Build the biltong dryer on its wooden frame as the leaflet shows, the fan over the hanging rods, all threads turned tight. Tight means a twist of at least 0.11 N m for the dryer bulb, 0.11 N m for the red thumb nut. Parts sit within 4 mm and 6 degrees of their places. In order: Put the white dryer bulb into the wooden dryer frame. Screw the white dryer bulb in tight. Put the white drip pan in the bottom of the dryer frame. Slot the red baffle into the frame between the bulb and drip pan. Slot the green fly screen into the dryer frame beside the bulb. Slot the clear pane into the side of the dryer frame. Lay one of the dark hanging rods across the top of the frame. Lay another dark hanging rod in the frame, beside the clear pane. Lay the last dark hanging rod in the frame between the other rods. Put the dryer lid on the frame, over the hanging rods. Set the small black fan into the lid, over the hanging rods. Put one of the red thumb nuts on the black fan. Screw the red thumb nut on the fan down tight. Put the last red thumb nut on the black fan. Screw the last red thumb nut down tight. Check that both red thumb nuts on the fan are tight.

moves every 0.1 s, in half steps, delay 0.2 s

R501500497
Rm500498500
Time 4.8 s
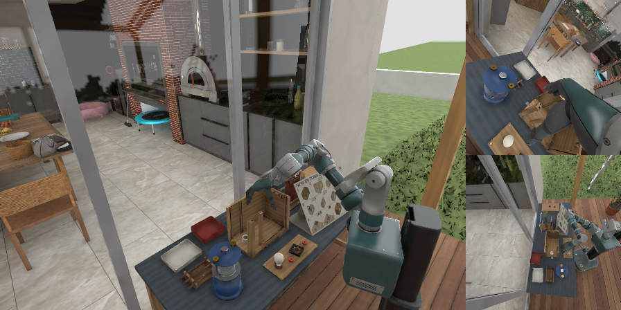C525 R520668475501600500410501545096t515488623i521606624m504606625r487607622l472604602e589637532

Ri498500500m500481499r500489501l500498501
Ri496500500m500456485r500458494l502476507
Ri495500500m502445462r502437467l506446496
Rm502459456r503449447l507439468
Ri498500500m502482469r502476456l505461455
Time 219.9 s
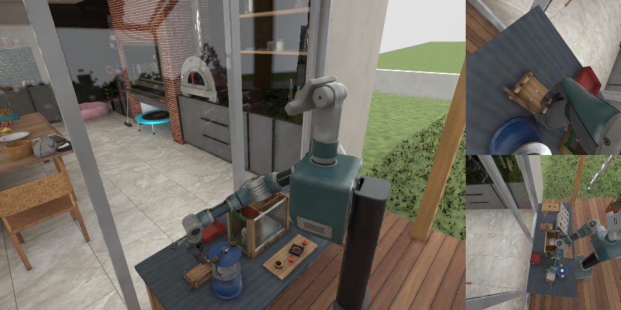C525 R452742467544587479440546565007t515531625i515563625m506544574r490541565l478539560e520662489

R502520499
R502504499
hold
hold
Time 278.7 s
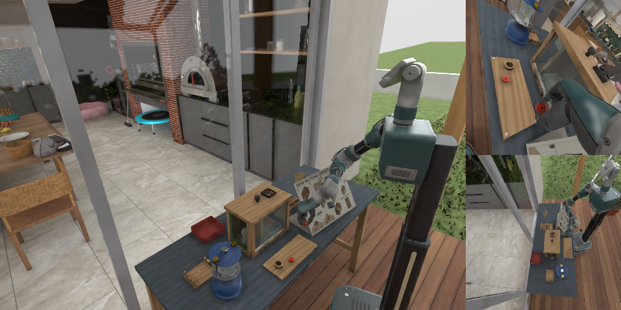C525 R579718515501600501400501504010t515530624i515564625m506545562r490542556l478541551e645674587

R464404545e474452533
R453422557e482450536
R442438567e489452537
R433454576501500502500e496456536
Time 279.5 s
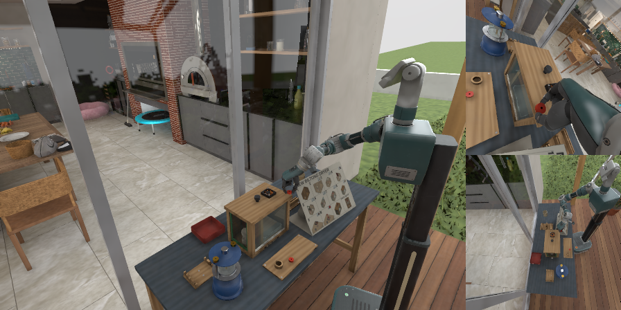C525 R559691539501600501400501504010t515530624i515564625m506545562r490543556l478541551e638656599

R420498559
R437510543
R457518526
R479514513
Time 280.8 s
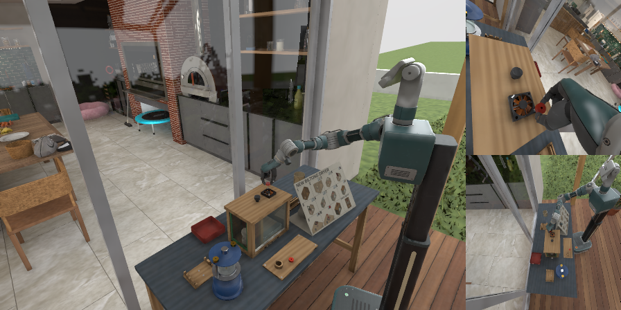C525 R538693555500600501400500504010t515530624i515564625m506545562r490543556l478541551e634652598

hold
R499502498503500501500
R499506498
R501508497
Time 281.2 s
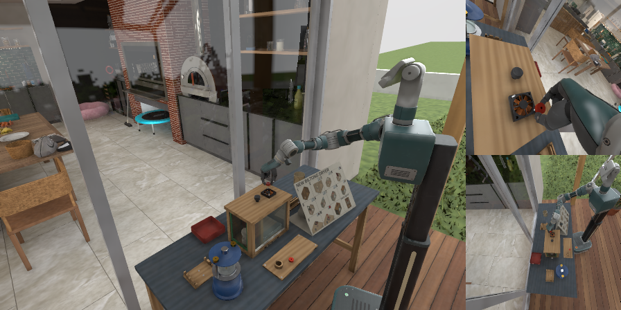C525 R538693556500600502400500504010t516530624i515563625m506545562r490543556l478541551e634652598

R501508497
R501506497
R501506497
R501504497
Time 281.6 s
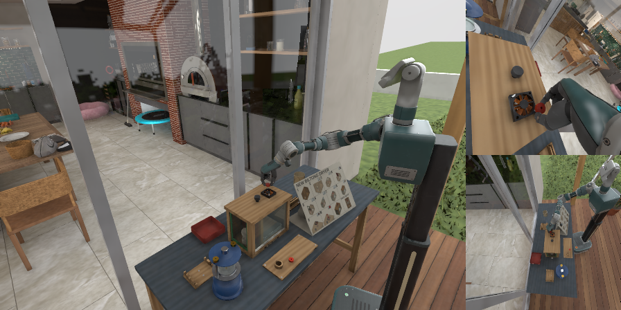C525 R538694556500600502400500504010t516530624i515563625m506545562r490543556l478541551e634653598

R501506497
R501506497
R503508496
R501508497
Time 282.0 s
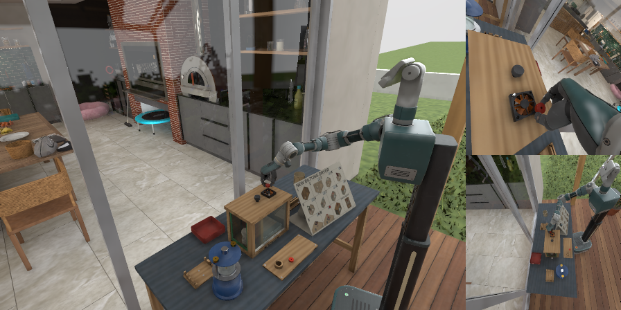C525 R538696556500600502400500504010t516530624i515563625m506545562r490543556l478541551e634653597

R501506497
hold
hold
Rt501504499i501496499m500500501r500500501l500500501
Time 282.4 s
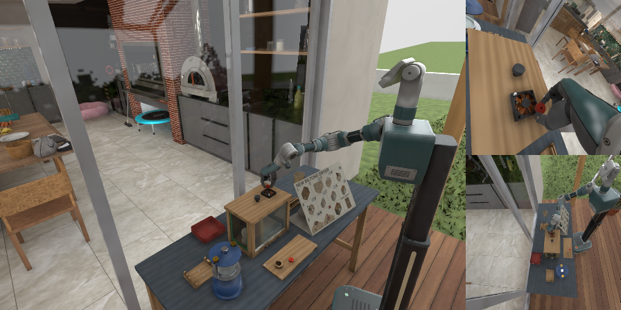C525 R538697556500600502400500504010t516530624i515564625m506545562r490543556l478541551e634654597

Rt500496500i500504500m500500502r500499502l500499502
Rt498495500i501505500m500500503r500499502
Rt493497500i506503500r500499502l501499502
Rt488502500i512498500m500500502r500500502
Rt486506500i513494500m500499502l501500502
Rt490507500i509493500r500500502
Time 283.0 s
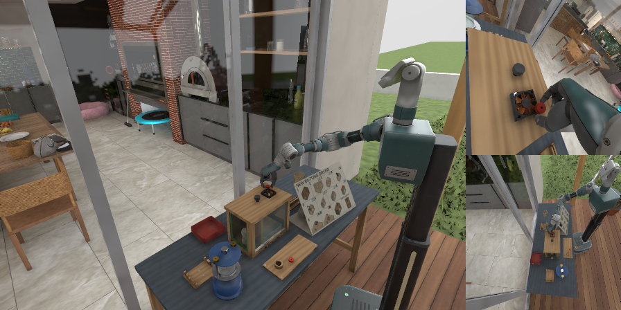C525 R538697556500600502400500504015t509526624i522567626m506545565r490542559l479540554e634654597

Rt498508500i502492499m500500502
Rt505510499i496490498l500500501
Rt508511499i494490498
Rt508506500i495492498
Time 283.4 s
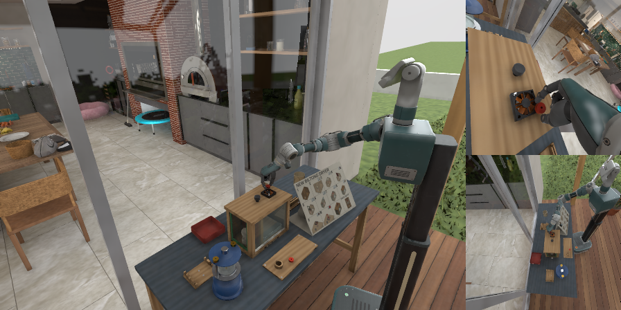C525 R538697556500600502400500504001t503536624i529558625m506545568r490542561l479540555e634654597

Rt508505500i495493498
Rt509505499m500500501r500500501
Rt510505498i494494497
Rt511506498i494493497
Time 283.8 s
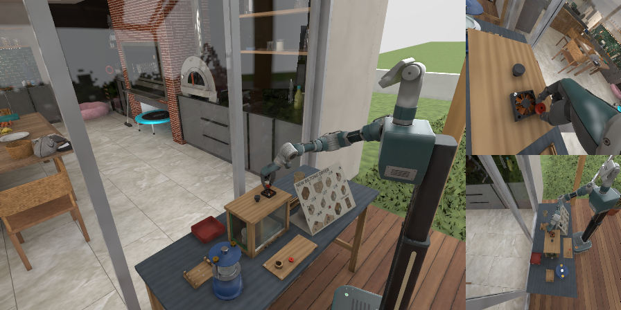C525 R538697556500600502400500504003t504534625i526559626m506545568r490542561l478540555e634654597

Rt511507497i493493496
Rt510508497i494492497
Rt509510497l500500501
Rt508511497i498490497
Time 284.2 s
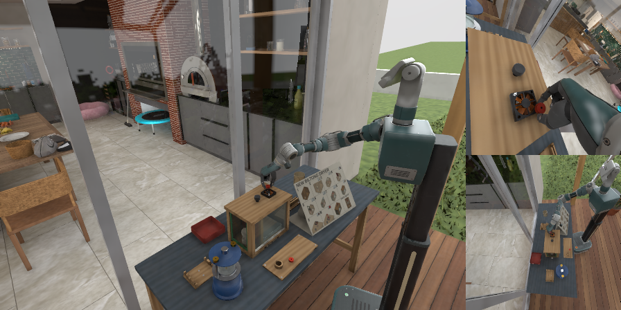C525 R538697556500600502400500504010t513530624i518564626m506545569r490542562l478540556e634654597

Rt504499500i498500500
Rt503496500i499504500
Rt501496500i499504500
Rt496497500i503503500
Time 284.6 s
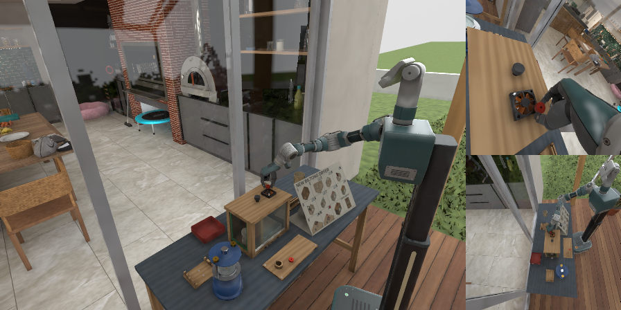C525 R538697556500600502400500504012t517528625i515565626m506545569r490542562l478540556e634654597

Rt489501500i509500500
R501500497t484505500i514495500
Rt486507499i513493499
Rt494508499i506492499
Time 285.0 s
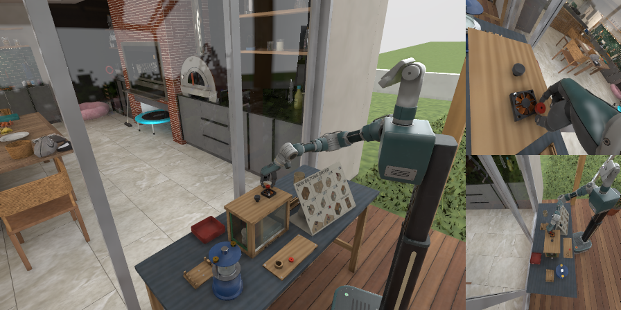C525 R538697556500600502400500504012t504528625i527565626m506545569r490542562l478540556e634654597

Rt503509499i499491498
Rt508511499i494490498
Rt509507500
hold
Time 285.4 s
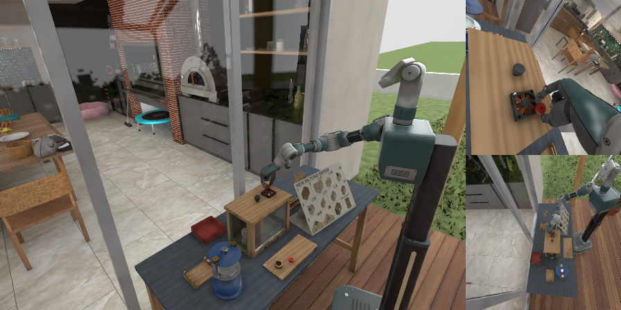C525 R538697556500600502400500504001t503536624i529559625m506545569r490542562l478540556e634654597

Rt509505499i495493497
Rt509506499i494493497
Rt510506498i493493497
Rt510507498i493492497
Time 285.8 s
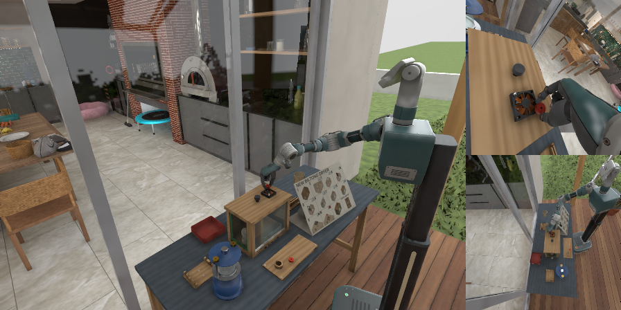C525 R538697556500600502400500504005t506533625i525561626m506545569r490542562l478540556e634654597

Rt510508497i494491497
Rt509509497i495491497
Rt508510497
Rt504500500i498500500
